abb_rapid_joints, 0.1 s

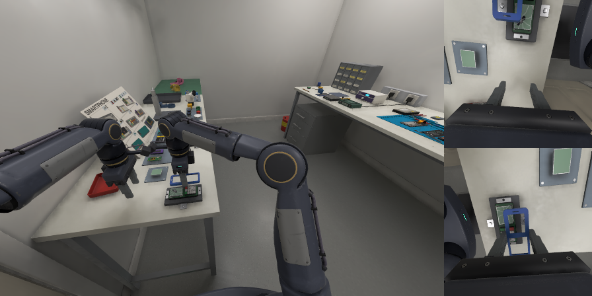R joints -28 44 23 62 -30 92 -39, 472 57 72, 0 0 -100, 100 -2 0, 47. L joints -9 14 1 85 -20 85 -79, 446 236 82, 0 0 -100, -100 2 0, 52. Torso joints 287. Base. Camera 58 -14 497, 80 -14 -59, -17 -98 0
T_ROB_R: MoveAbsJ [-27.5,44.2,23.4,61.6,-29.5,92.2,-39.0], vmax, fine, tool0;
T_ROB_R: g_MoveTo 46.9;
T_ROB_L: MoveAbsJ [-9.3,13.8,0.6,84.7,-19.8,85.2,-78.9], vmax, fine, tool0;
T_ROB_L: g_MoveTo 51.9;
Set_torso [287.1];
Set_base [0.0,0.0,0.0];

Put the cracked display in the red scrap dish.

T_ROB_R: MoveAbsJ [-25.1,48.8,21.9,52.4,-31.2,95.0,-45.7], vmax, fine, tool0;
T_ROB_R: g_MoveTo 36.8;
T_ROB_L: MoveAbsJ [-11.4,14.8,1.5,85.3,-19.9,84.7,-75.6], vmax, fine, tool0;
Set_base [0.1,0.0,0.0];
